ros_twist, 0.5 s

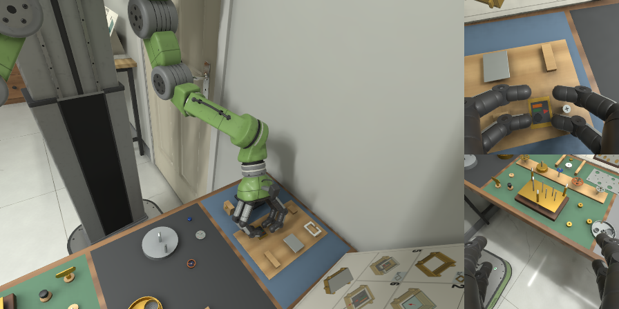R 255 -445 139, 61 28 -74, 46 -89 5, 126, tips 18 -74 147, 18 74 147, -18 74 147, -18 -74 147. L 601 182 17, 56 -18 -81, -31 -95 0, 21, tips 18 18 131, 18 -19 130, -18 -18 130, -18 19 130. Base. Camera 769 -153 527, -54 58 -61, 66 74 12

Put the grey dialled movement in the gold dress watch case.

right_twist: {linear: {x: 0.000, y: 0.000, z: 0.000}, angular: {x: 0.00, y: 0.00, z: 0.00}}
right_gripper: {position: 0.126}
right_thumb: {thumb_x: 0.000, thumb_y: 0.000, thumb_z: 0.000}
right_index: {index_x: 0.000, index_y: 0.000, index_z: 0.000}
right_middle: {middle_x: 0.000, middle_y: 0.000, middle_z: 0.000}
right_ring: {ring_x: 0.000, ring_y: 0.000, ring_z: 0.000}
left_twist: {linear: {x: 0.000, y: 0.000, z: 0.000}, angular: {x: 0.00, y: 0.00, z: 0.00}}
left_gripper: {position: 0.009}
left_thumb: {thumb_x: 0.000, thumb_y: -0.006, thumb_z: -0.004}
left_index: {index_x: 0.000, index_y: 0.010, index_z: -0.004}
left_middle: {middle_x: 0.000, middle_y: 0.010, middle_z: -0.005}
left_ring: {ring_x: 0.000, ring_y: -0.011, ring_z: -0.005}
cmd_vel: {linear: {x: 0.000, y: 0.000}, angular: {z: 0.000}}
